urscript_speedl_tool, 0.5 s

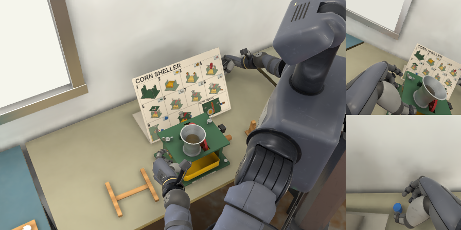R 217 1223 1316, -70 67 -24, -33 -1 94, 26, tips 15 19 124, 15 75 125, 6 43 74, -10 40 66, -21 39 60. L 17 1029 699, 44 50 75, 86 1 -51, 54, tips 14 0 125, 15 -94 126, 6 -44 74, -10 -41 66, -21 -39 60. Base. Camera 2071, 1 76 65, 100 -1 0

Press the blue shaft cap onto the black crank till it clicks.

speedl(in_tool([-0.020, -0.002, 0.056, 0.02, 0.00, 0.02]), a=5) # right
rq_move(205) # right
set_thumb([0.000, 0.015, 0.000]) # right
set_index([0.000, -0.014, 0.000]) # right
set_middle([0.000, 0.000, 0.000]) # right
set_ring([0.000, 0.000, 0.000]) # right
set_little([0.000, 0.000, 0.000]) # right
speedl(in_tool([0.000, 0.000, 0.000, 0.00, 0.00, 0.00]), a=5) # left
rq_move(112) # left
set_thumb([0.000, 0.000, 0.000]) # left
set_index([0.000, 0.000, 0.000]) # left
set_middle([0.000, 0.000, 0.000]) # left
set_ring([0.000, 0.000, 0.000]) # left
set_little([0.000, 0.000, 0.000]) # left
set_base([0.000, 0.000, 0.000])
